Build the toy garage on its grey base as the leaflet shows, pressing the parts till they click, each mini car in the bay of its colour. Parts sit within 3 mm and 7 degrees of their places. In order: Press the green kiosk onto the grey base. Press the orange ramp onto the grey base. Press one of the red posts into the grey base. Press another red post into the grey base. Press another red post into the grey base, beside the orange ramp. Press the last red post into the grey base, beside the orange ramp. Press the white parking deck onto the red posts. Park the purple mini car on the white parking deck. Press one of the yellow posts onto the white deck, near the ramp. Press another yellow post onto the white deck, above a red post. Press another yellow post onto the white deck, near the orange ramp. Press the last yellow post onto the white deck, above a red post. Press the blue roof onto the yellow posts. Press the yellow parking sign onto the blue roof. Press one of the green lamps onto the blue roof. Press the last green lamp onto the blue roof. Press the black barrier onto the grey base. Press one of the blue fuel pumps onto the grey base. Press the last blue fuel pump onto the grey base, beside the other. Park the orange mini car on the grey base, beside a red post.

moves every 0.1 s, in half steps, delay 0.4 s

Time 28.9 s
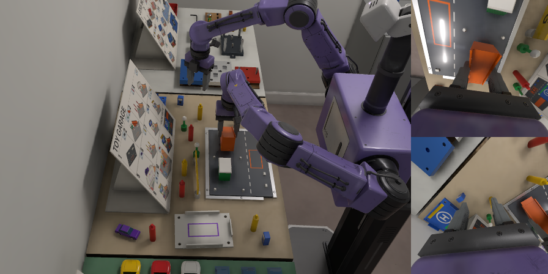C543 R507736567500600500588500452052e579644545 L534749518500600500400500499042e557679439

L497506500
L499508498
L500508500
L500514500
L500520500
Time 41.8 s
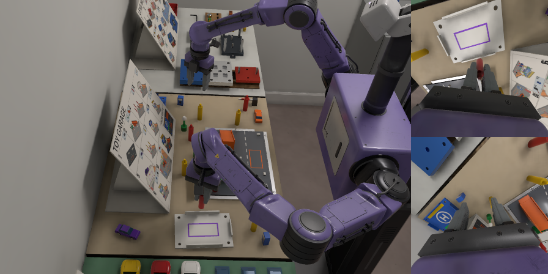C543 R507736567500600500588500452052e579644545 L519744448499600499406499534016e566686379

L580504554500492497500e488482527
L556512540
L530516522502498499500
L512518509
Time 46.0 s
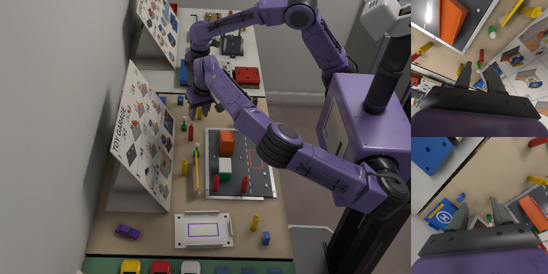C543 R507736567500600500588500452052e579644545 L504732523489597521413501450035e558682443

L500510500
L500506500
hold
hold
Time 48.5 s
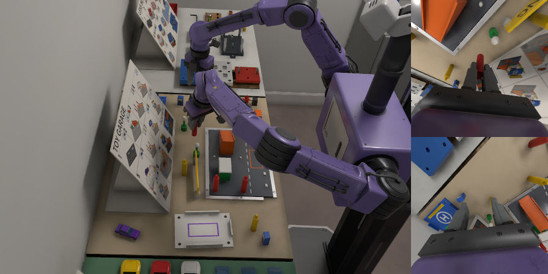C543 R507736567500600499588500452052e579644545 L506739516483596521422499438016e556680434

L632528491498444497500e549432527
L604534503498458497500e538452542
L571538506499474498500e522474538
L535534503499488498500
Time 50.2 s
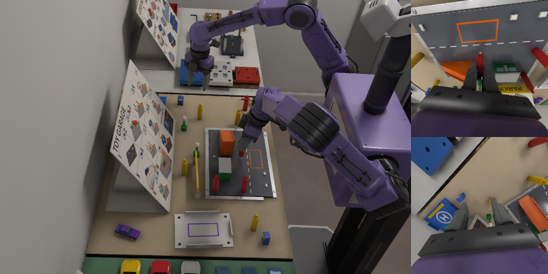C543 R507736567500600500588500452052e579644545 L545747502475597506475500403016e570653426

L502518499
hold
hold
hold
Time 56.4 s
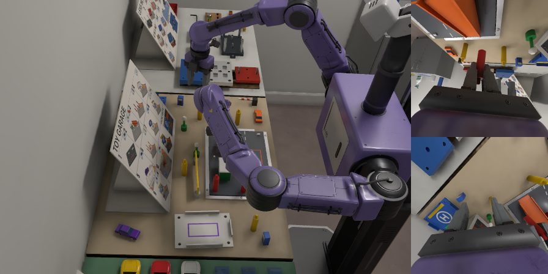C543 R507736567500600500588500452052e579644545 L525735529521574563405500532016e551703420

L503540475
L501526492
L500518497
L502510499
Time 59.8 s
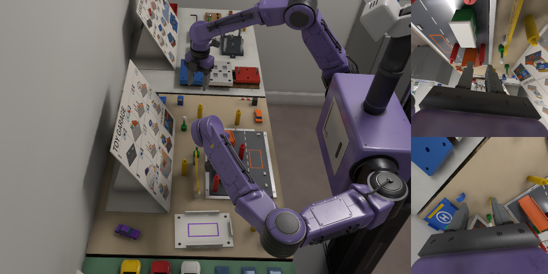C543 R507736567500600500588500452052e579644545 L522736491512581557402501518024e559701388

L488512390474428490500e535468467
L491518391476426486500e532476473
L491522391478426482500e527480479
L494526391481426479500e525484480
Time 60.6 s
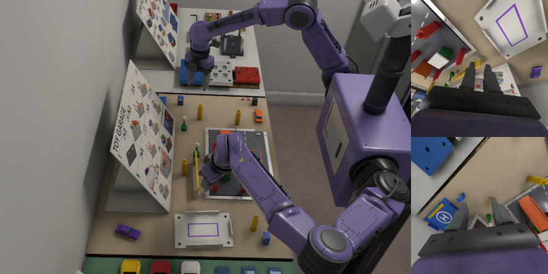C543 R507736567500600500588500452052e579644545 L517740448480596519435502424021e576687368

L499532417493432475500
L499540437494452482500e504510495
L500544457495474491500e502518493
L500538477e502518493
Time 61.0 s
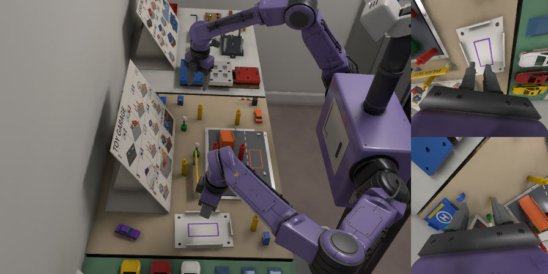C543 R507736567500600500588500452052e579644545 L516745428490599504478502402021e580685365

L500524490
L500514497
L500508500
L500506500
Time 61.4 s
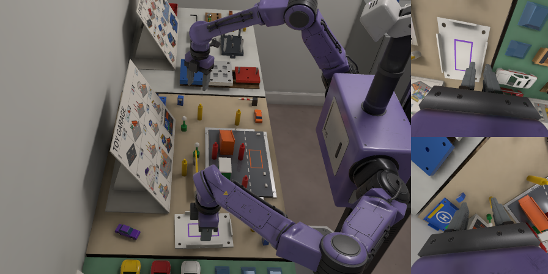C543 R507736567500600500588500452052e579644545 L516752417500600500507500400021e581687364

hold
L500500500
hold
hold
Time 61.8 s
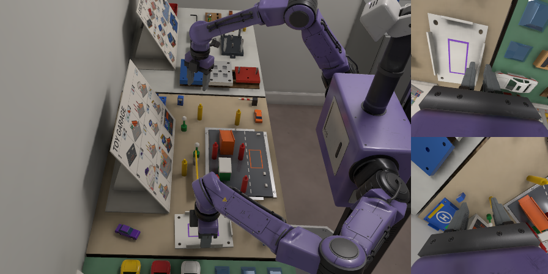C543 R507736567500600500588500452052e579644545 L516755416500600500508500400021e581688364

hold
L500512500
L500526500
L502532499
L502528499
L500518500
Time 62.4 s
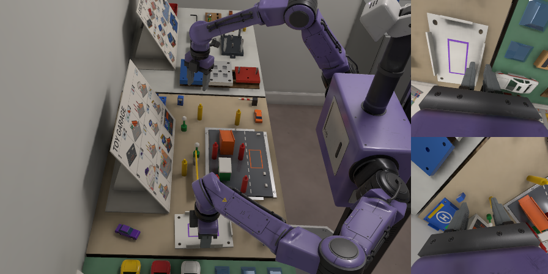C543 R507736567500600500588500452052e579644545 L516755416500600500507500400021e581688364

L500510500502498499478
hold
L500502500500500500500
hold
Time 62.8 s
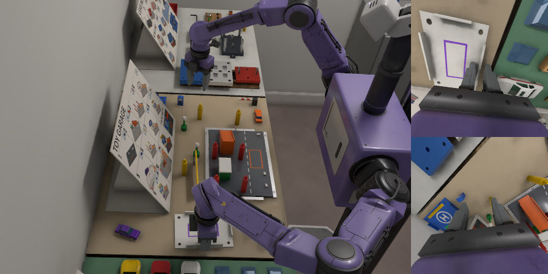C543 R507736567500600500588500452052e579644545 L516761416500600500507500400021e580690364

L501498502
L501478504
L501452514500504500500
L503426536501522502500e495478509
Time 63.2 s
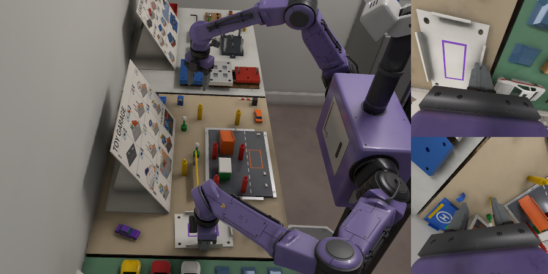C543 R507736567500600500588500452052e579644545 L516761416500600500508500400003e580690364

L504414558500542500500e483474521
L506414579500558500500e471468535
L507424593502566499500e463470544
L507440601500570500500e458476550
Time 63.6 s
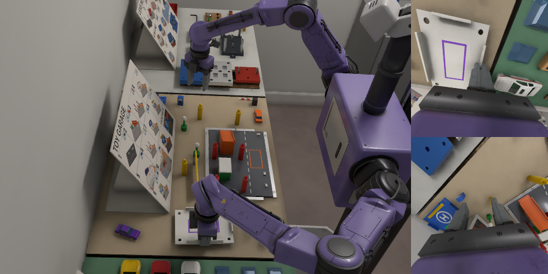C543 R507736567500600500588500452052e579644545 L516756417500600500506500400003e580688364

L507458603500570500500
L507472603500572500500
L507480603502572499500
L507486603503570500500e456506564
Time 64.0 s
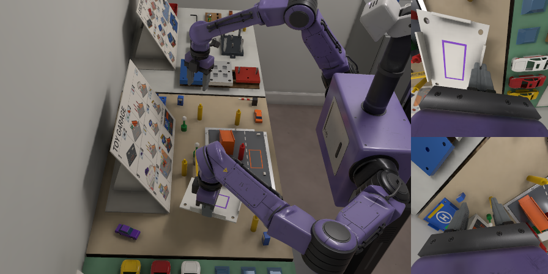C543 R507736567500600500588500452052e579644545 L517741432500600500468500405003e575683370

L507490603503570500500e458514566
L509492602501570502500e460514572
L509494602501570502500e463512577
L508496595501568502500e468516573
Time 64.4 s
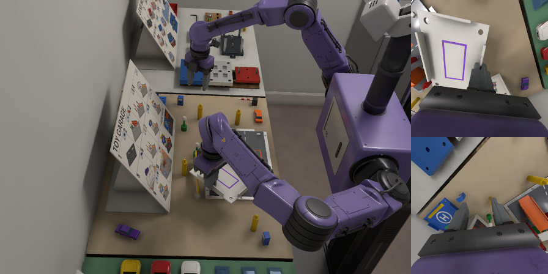C543 R507736567500600500588500452052e579644545 L519735452501600500428500431003e567679381

L507502583502564499500e473520567
L505510565500546500500e481518553
L504516545501528502500
L503518523
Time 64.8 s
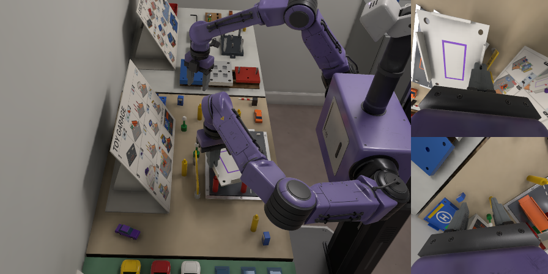C543 R507736567500600500588500452052e579644545 L520734472500600500405500470003e559681395

L501516507
L500512500
L500508500
L500504500
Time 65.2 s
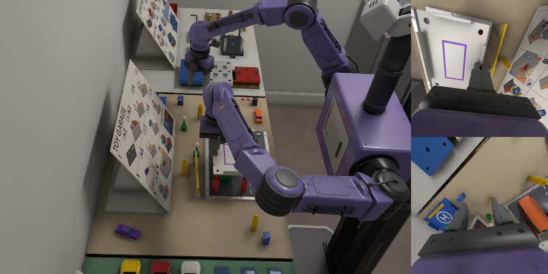C543 R507736567500600500588500452052e579644545 L521737484500600500400500499003e554685407

hold
hold
hold
L502504499500500497500
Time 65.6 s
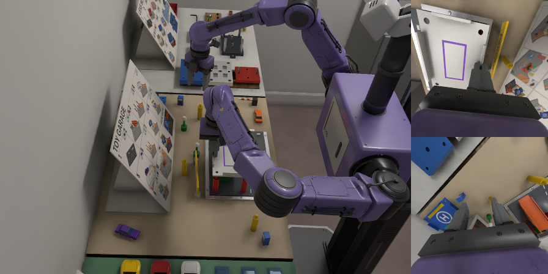C543 R507736567500600500588500452052e579644545 L521738484500600500400500498003e554686407

L502510499499500496500
L500514500
L500514500
L500514500
L502514499
L502514499
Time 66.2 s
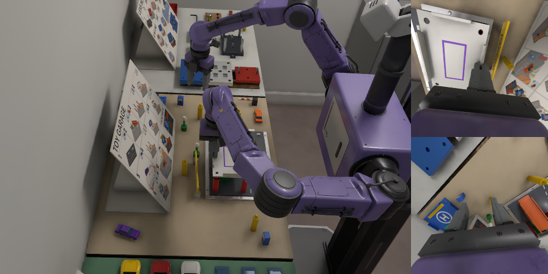C543 R507736567500600500588500452052e579644545 L521740484501600500400501499003e554687407

L500512500
L500508500
hold
hold
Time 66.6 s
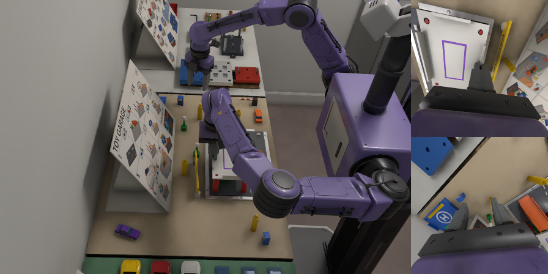C543 R507736567500600500588500452052e579644545 L521743484501600500400501498003e554688407

L500500500500500500513
hold
hold
L502494499
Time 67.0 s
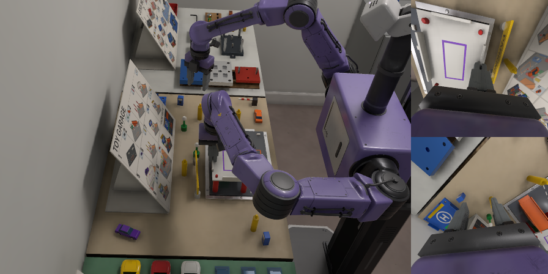C543 R507736567500600500588500452052e579644545 L521744484501600500400501498003e554689407

L505476486e503494490
L505460468500504500525e509484473
L511460430496524501500e517490441
L517472395494544502504e526502413
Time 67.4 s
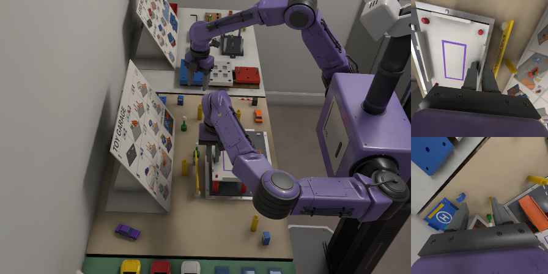C543 R507736567500600500588500452052e579644545 L521744484501600500400501498016e554689407

L520486373493554501500e537512395
L519496361493556501500e548518392
L511502362491558502500e552528398
L498506364491562502500e557538405
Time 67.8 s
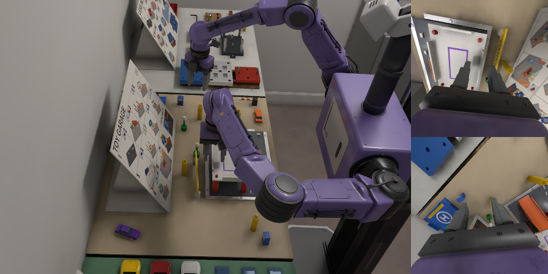C543 R507736567500600499588500452052e579644545 L522738478501600499400501503041e555687401

L480510374491568505500
L463514381491572505500
L444518396491574507500
L427518413492574509500
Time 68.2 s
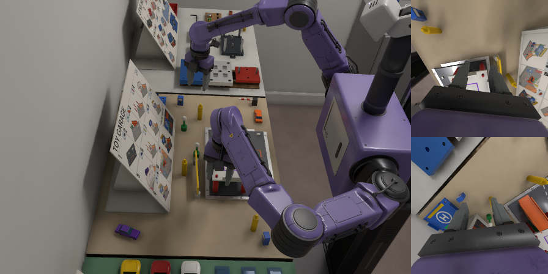C543 R507736567500600500588500452052e579644545 L525737450497600495410500543045e567692377

Re499500498 L407518433495576509500e505550496
L391518451495574509500e485552517
L377518472497572510500
L369518488499566511500
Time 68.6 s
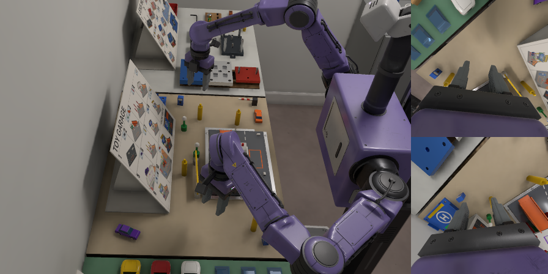C543 R507736567500600500588500452052e579644545 L519739431491599493434500576045e573698368

L365518506499562511500e446528570
L362516519499556511500e440524590
L364520527501556512500
L374524530503554510500
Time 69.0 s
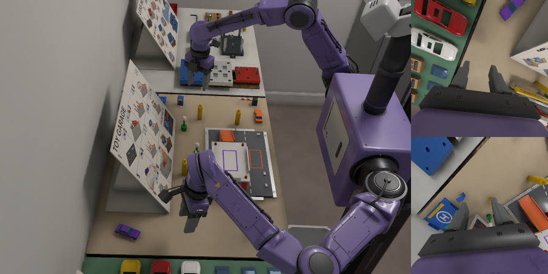C543 R507736567500600500588500452052e579644545 L497742420483598497483500599045e569708373

L404532524502538509500
L438538515501520507500
L469532506
L487524503
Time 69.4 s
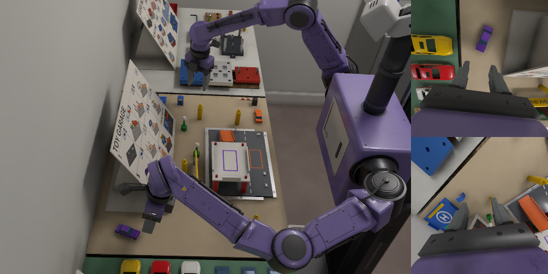C543 R507736567500600500588500452052e579644545 L474745422479598504516499599045e560711386

L496516501
L498510501
L500504503
hold
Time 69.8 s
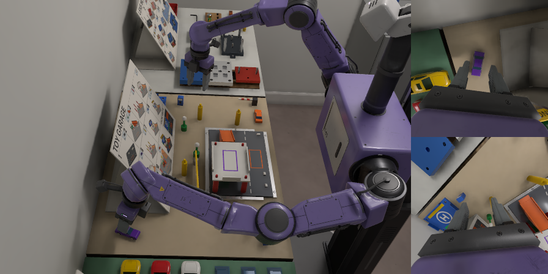C543 R507736567500600500588500452052e579644545 L461752425477597509534499594045e554709401

L500500500
hold
hold
L500502497498500501500
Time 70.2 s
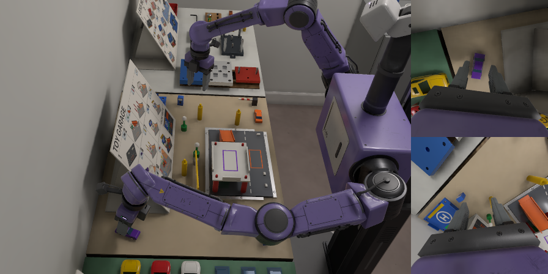C543 R507736567500600500588500452052e579644545 L460754426476597509534499594045e555710401

L501506494
L501518494
L500526497e500516503
L500532500e501520504
L498532501
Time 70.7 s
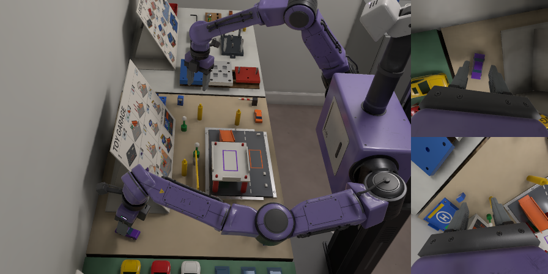C543 R507736567500600500588500452052e579644545 L460754426476597509533500594045e555710401

L500522500
L500512500500500500460
L500502500500500500460
L500500500500500500464
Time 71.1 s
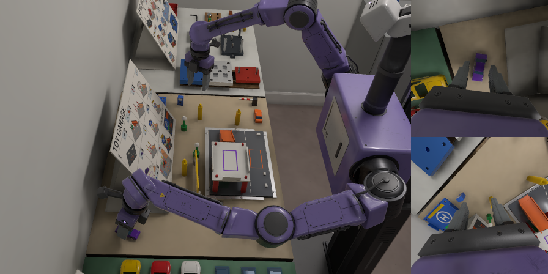C543 R507736567500600500588500452052e579644545 L460758425476597509533500594045e555712401

hold
L503496500
L512478503
L523456507500494500500
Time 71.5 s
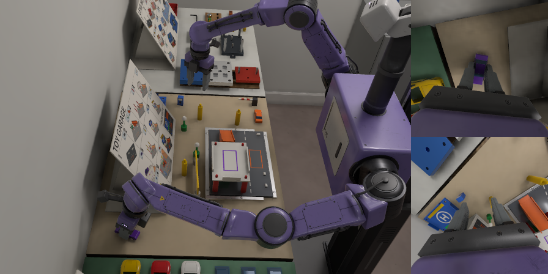C543 R507736567500600500588500452052e579644545 L460761425476597509533500594025e555714401

L548446513500474500500
L574450521499452498500e526502436
L600458531499436498500e533500431
L614464538500430497500e529490442
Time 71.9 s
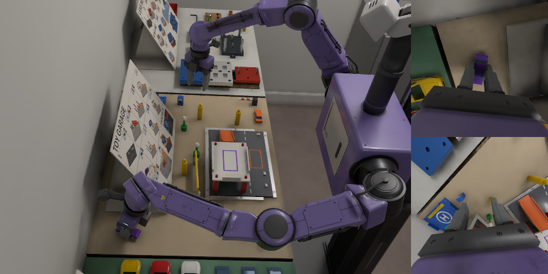C543 R506736567500600500588500452052e579644545 L461759425475597508533500594025e555714400

L620466546500428497500e521476456
L619468552500426497500e510466474
L614468561500426497500e498454494
L608468568500426497500e489444511
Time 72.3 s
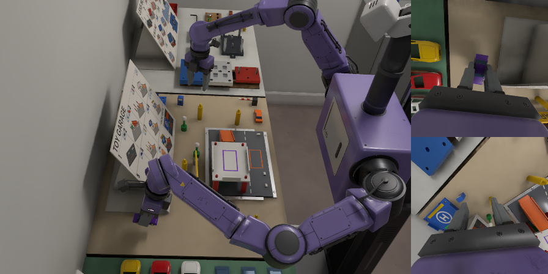C543 R507736567500600500588500452052e579644545 L476750430473596500502501600025e560713388

Re499498498 L603468574500426497500e482432529
L600468579500426497500e478422543
L595472586500426497500e476416560
L590474592500426497500e478412573
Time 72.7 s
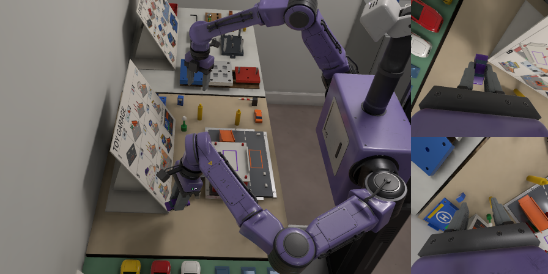C543 R507736567500600500588500452052e579644545 L500743442476596487451499587025e562705382

L583478600499426498500e482412588
L578482604499426498500e486422599
L569490601500426500500e492436600
L560496593502432499500e497452591
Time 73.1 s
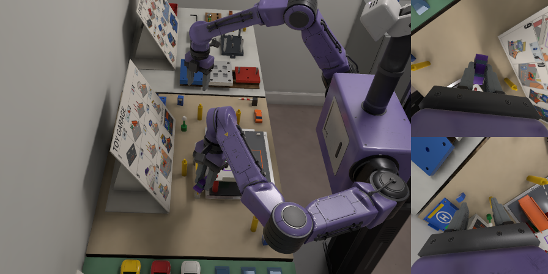C543 R507736567500600500588500452052e579644544 L518738457485597479416500555025e558690392

L544506572502452499500e500472568
L529512551502474499500e498492547
L515516526
L506516511
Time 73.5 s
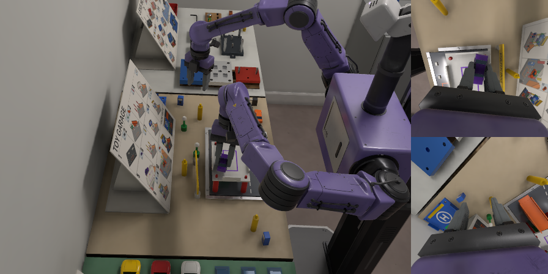C543 R507736567500600500588500452052e579644544 L530736474496596474401500516025e556679406

L501514502
L500510500
hold
L500502500
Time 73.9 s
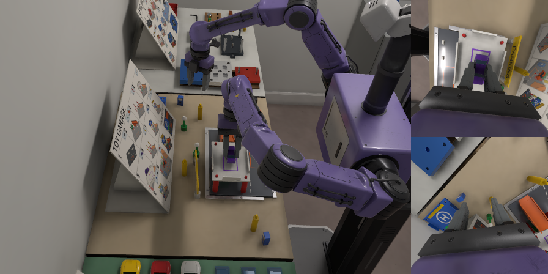C543 R507736567500600500588500452052e579644544 L535738483501597474400501499025e556677416

hold
hold
L502506499498498501500
L502512499498496501500
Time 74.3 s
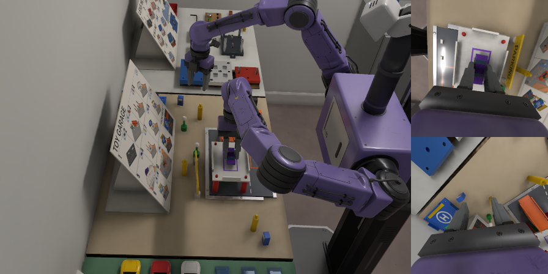C543 R507736567500600500588500452052e579644544 L535740483501597474400501499025e556677416

L500516500
L500516500
L500510500
hold
hold
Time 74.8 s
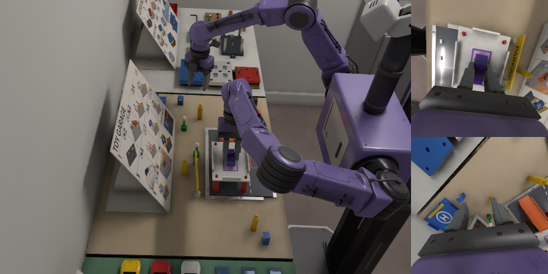C543 R507736567500600500588500452052e579644544 L535741483501596473400500498025e555678417

L500502500500500500513
L500500500
hold
L500492500
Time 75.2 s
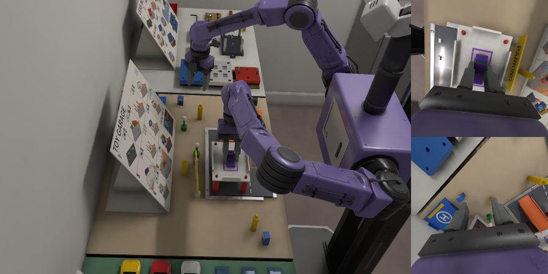C543 R507736567500600500588500452052e579644544 L535743483501596474400500497025e555678417

L497470500
L490444500501500502497e510472500
L460424501508500501500e508478494
L426424502516500501500e502494493
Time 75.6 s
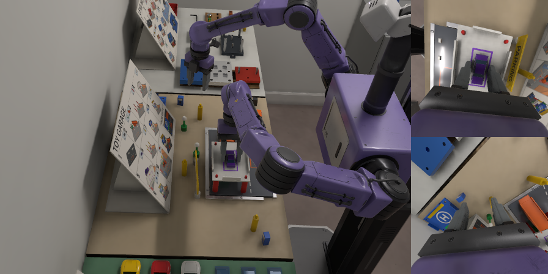C543 R507736567500600500588500452052e579644544 L535743483501596474400500497038e555678417

L389448500524500499500e492522496
L370482500527500499500e484546505
L366520501528500501500e482564509
L380546502527500502500e482566516
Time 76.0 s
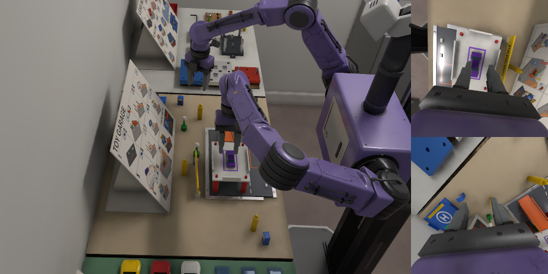C543 R507736567500600500588500452052e579644544 L530732483500597477400499497035e557675416

L420564502518500504500e484560512
L459566499e490548503
L487552500
L496532501501500502500
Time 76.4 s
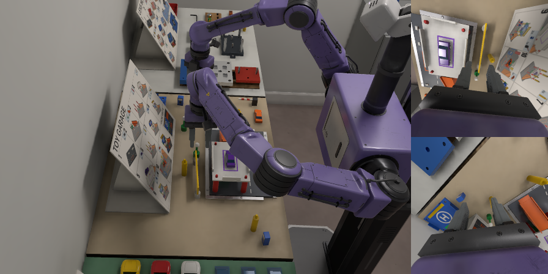C543 R507736567500600500588500452052e579644544 L504731483501600496400501497035e553684418

L498516501
L500510500
hold
hold
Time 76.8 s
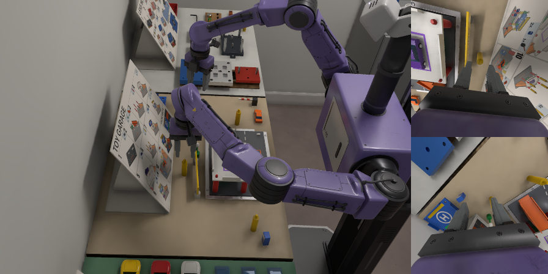C543 R507736567500600500588500452052e579644544 L499740483500600500400500497035e552691419

L500502500
hold
hold
L500524500
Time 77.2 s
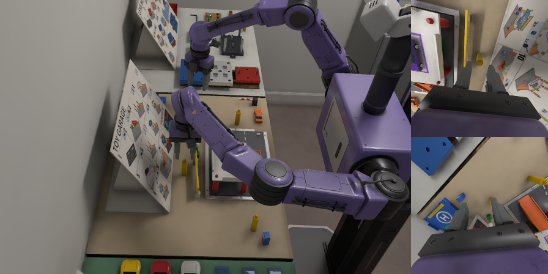C543 R507736567500600500588500452052e579644544 L499742483500600500400500497035e552692419

L500548500
L500562500
L500554500e499534493
L500538500e501524494
L500518500501500502464e499514496
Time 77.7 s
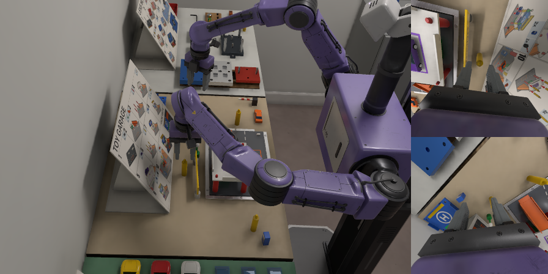C543 R507736567500600500588500452052e579644544 L499743483500600500400500497035e552692419

hold
hold
hold
L500496500
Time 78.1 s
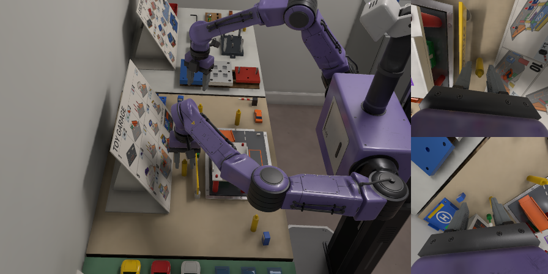C543 R507736567500600500588500452052e579644544 L499754483500600500400500497035e552698418

L503476500
L505450504
L520420512500490500500
L538406526499478498500e507442509
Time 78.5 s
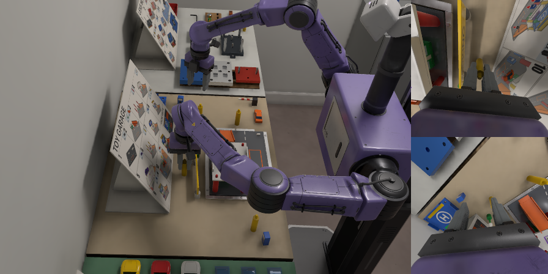C543 R507736567500600500588500452052e579644544 L499754483500600500400500497016e551698418

L562410543499464498500e510440513
L578424558499452498500e513438520
L589440565500446500500e516438523
L586454562500446500500e517442525
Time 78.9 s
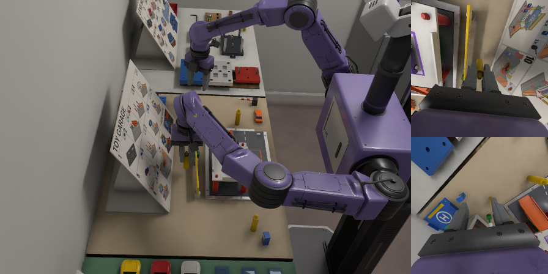C543 R507736567500600500588500452052e579644544 L501744485499600500400499493016e552693418

L571476549500460497500
L549494533500474497500
L524510517500486497500
L508514507
